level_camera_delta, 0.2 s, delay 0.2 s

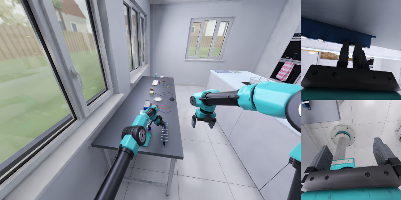R 317 449 497, 0 100 0, 100 0 -6, 94. L 122 699 784, 72 69 4, -6 0 100, 13. Camera 1528, 0 48 88, 100 0 0

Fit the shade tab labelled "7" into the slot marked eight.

L500500499500500500487
